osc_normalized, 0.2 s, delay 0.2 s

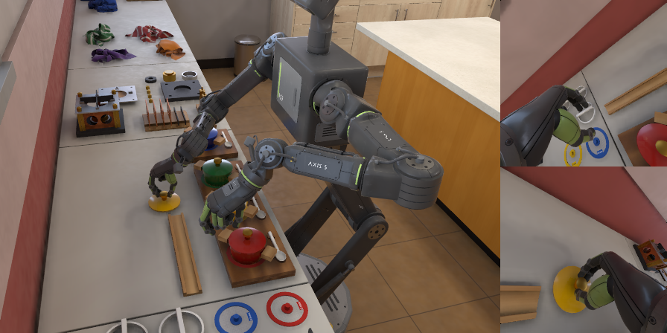R 474 -64 45, -1 0 -100, 88 -48 -1, 20, tips 15 29 124, 23 64 124, 6 65 125, -10 43 56, -22 42 51. L 385 337 229, -1 0 -100, -100 1 1, 42, tips 15 -18 124, 24 -75 125, 6 -76 125, -10 -40 66, -21 -39 60. Base. Camera 599 1097 936, -28 -78 -56, -95 31 4

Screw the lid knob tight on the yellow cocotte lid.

[0.000, 0.000, 0.000, 0.002, -0.008, 0.049, 0.41, 0.005, -0.032, 0.001, 0.002, 0.022, 0.000, -0.004, 0.028, 0.001, 0.000, 0.000, 0.000, 0.000, 0.000, 0.000, 0.000, 0.000, 0.000, 0.000, 0.000, 0.000, 0.12, 0.000, 0.000, 0.000, 0.000, 0.000, 0.000, 0.000, 0.000, 0.000, 0.000, 0.000, 0.000, 0.000, 0.000, 0.000, 0.000, 0.000, 0.000]
